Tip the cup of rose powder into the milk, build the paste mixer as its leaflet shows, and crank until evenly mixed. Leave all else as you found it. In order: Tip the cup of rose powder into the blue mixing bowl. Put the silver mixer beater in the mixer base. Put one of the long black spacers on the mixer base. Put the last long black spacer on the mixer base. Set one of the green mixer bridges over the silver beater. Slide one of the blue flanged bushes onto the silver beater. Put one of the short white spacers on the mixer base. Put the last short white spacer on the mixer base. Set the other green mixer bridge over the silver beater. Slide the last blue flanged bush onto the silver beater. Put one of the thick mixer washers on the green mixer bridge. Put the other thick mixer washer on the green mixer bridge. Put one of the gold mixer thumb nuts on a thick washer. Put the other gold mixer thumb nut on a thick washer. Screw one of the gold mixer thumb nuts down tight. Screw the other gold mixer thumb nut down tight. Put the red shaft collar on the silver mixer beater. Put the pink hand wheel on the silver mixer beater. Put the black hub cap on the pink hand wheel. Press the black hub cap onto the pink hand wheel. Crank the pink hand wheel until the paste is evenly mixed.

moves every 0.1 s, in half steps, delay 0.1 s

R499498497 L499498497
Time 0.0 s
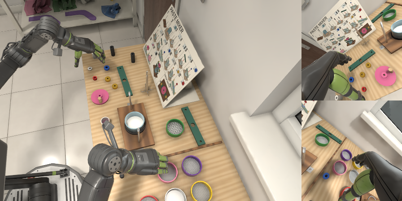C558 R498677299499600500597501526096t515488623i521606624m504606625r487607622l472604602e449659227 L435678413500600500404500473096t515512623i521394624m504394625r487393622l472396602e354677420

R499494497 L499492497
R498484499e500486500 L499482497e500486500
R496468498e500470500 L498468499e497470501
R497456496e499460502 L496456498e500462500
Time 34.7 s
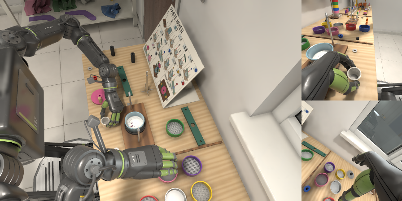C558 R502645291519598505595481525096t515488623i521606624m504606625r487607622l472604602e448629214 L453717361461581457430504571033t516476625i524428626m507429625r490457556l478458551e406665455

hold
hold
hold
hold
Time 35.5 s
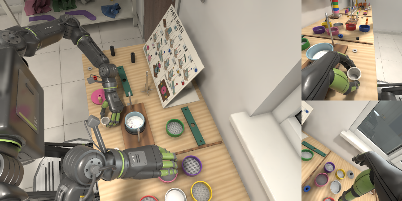C558 R502645291519598505595481525096t515488623i521606624m504606625r487607622l472604602e448629214 L453717361461581457430504571033t516476625i524428626m507429625r490457556l478458551e406665455

hold
hold
hold
hold
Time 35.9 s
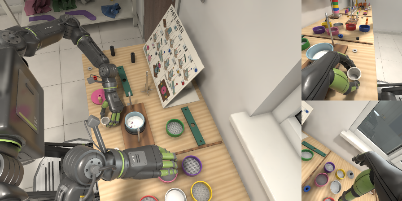C558 R502645291519598505595481525096t515488623i521606624m504606625r487607622l472604602e448629214 L453717361461581457430504571033t516476625i524428626m507429625r490457556l478458551e406665455

hold
hold
hold
hold
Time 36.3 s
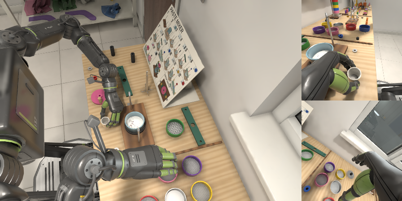C558 R502645291519598505595481525096t515488623i521606624m504606625r487607622l472604602e448629214 L453717361461581457430504571033t516476625i524428626m507429625r490457556l478458551e406665455

hold
hold
hold
hold
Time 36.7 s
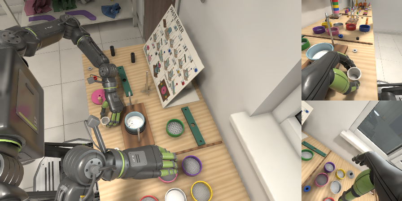C558 R502645291519598505595481525096t515488623i521606624m504606625r487607622l472604602e448629214 L453717361461581457430504571033t516476625i524428626m507429625r490457556l478458551e406665455

hold
hold
hold
hold
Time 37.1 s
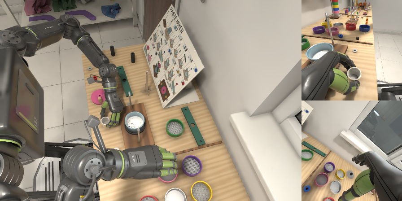C558 R502645291519598505595481525096t515488623i521606624m504606625r487607622l472604602e448629214 L453717361461581457430504571033t516476625i524428626m507429625r490457556l478458551e406665455

hold
hold
hold
hold
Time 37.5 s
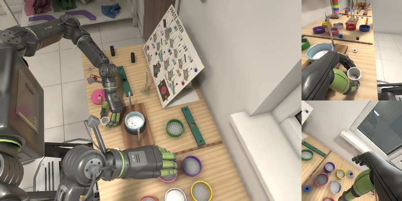C558 R502645291519598505595481525096t515488623i521606624m504606625r487607622l472604602e448629214 L453717361461581457430504571033t516476625i524428626m507429625r490457556l478458551e406665455

hold
hold
hold
Lt500486496
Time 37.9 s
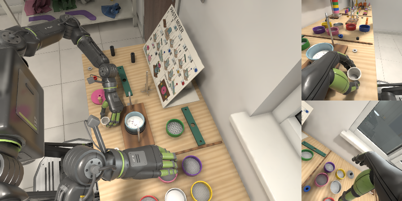C558 R502645291519598505595481525096t515488623i521606624m504606625r487607622l472604602e448629214 L453717361461581457430504571033t516476625i524428626m507429625r490457556l478458551e406665455

hold
hold
hold
L498498499
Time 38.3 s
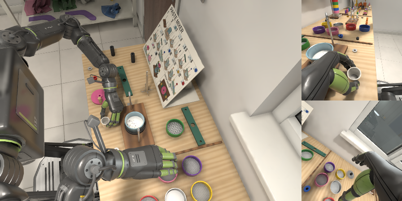C558 R502645291519598505595481525096t515488623i521606624m504606625r487607622l472604602e448629214 L453717361461581457430504571033t516476624i524428626m507429625r490457556l478458551e406665455

hold
hold
hold
hold
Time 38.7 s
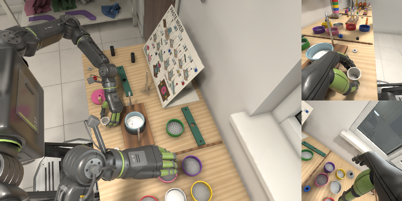C558 R502645291519598505595481525096t515488623i521606624m504606625r487607622l472604602e448629214 L453717361461581457430504571033t516476624i524428626m507429625r490457556l478458551e406665455

hold
hold
hold
hold
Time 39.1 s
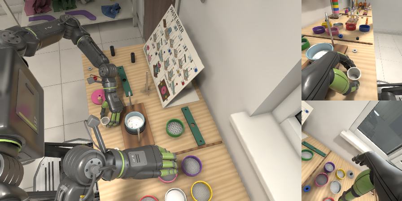C558 R502645291519598505595481525096t515488623i521606624m504606625r487607622l472604602e448629214 L453717361461581457430504571033t516476624i524428626m507429625r490457556l478458551e406665455

hold
hold
hold
hold
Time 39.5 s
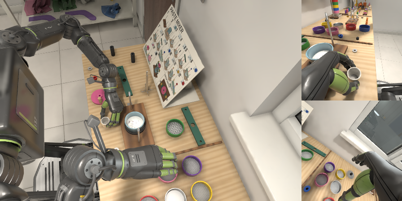C558 R502645291519598505595481525096t515488623i521606624m504606625r487607622l472604602e448629214 L453717361461581457430504571033t516476624i524428626m507429625r490457556l478458551e406665455

hold
hold
hold
hold
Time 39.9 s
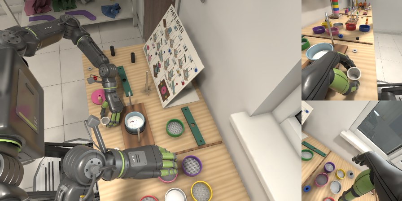C558 R502645291519598505595481525096t515488623i521606624m504606625r487607622l472604602e448629214 L453717361461581457430504571033t516476624i524428626m507429625r490457556l478458551e406665455

hold
hold
hold
hold
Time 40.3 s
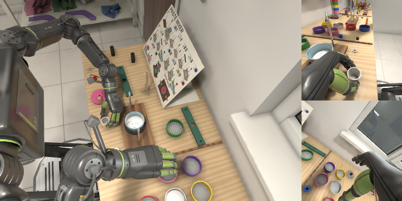C558 R502645291519598505595481525096t515488623i521606624m504606625r487607622l472604602e448629214 L453717361461581457430504571033t516476624i524428626m507429625r490457556l478458551e406665455

hold
hold
hold
hold
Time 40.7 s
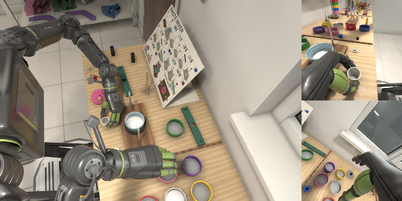C558 R502645291519598505595481525096t515488623i521606624m504606625r487607622l472604602e448629214 L453717361461581457430504571033t516476624i524428626m507429625r490457556l478458551e406665455

hold
hold
hold
hold
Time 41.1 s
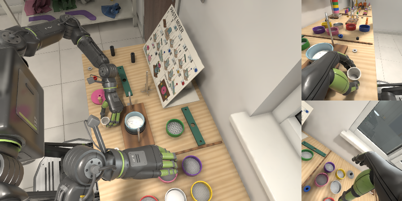C558 R502645291519598505595481525096t515488623i521606624m504606625r487607622l472604602e448629214 L453717361461581457430504571033t516476624i524428626m507429625r490457556l478458551e406665455

hold
hold
hold
hold
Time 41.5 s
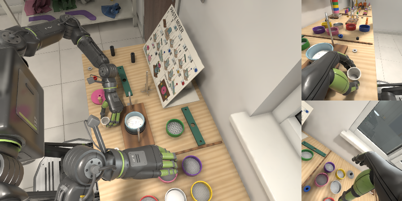C558 R502645291519598505595481525096t515488623i521606624m504606625r487607622l472604602e448629214 L453717361461581457430504571033t516476624i524428626m507429625r490457556l478458551e406665455

hold
hold
hold
hold
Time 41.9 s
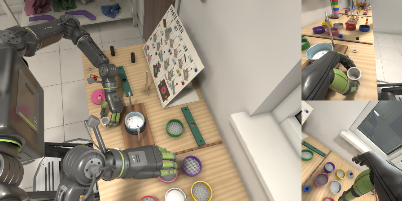C558 R502645291519598505595481525096t515488623i521606624m504606625r487607622l472604602e448629214 L453717361461581457430504571033t516476624i524428626m507429625r490457556l478458551e406665455

hold
Rm500499500
Ri498500500m500488501r500494501l500499501
Ri496500500m500457488r500467498l502482507
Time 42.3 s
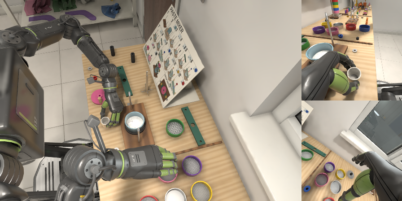C558 R502645291519598505595481525096t515488623i521606624m504605625r487607622l472604602e448629214 L453717361461581457430504571033t516476624i524428626m507429625r490457556l478458551e406665455

Ri495500500m501443464r502439474l505451500
Rm502458455r502446453l507438474 Lt500487497m500507497
Ri498500500m502482467r504472453l505458452
Rr501494474l503486463
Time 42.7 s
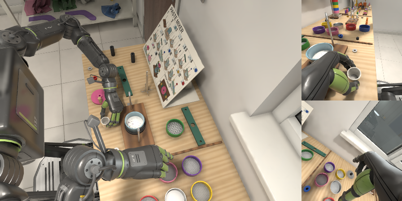C558 R502645291519598505595481525072t515488623i516604624m506545582r490540578l478538579e448629214 L453717361461581457430504571033t515476624i524428626m507429624r490457556l478458551e406665455

Rm500498493r500499492l500502483
Rr500500498l500501495
Rm500500497r500501496l501500496
R497498503t500505501i500495501 Lt500490498i499505499m500505499
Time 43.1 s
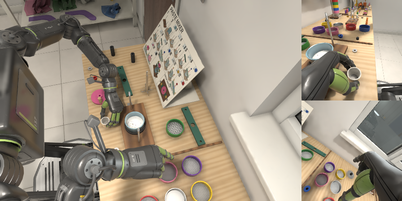C558 R502645291519598505595481525072t515488623i515606624m506543575r490540570l478539561e448629214 L453717361461581457430504571033t515476624i524428626m507429624r490457556l478458551e406665455

R496502514t500512502i500489502 Lt500497500i500502500m500502500
R496506530t500514501i500487501r500500499 Lt500501500i500499500m500499500
R497514557499500502500t500512500i500487500 Lt500503500i500497500m500497500
R495520581499500504500t500510500i500489500 L498500501t500504500i500495500m500495500
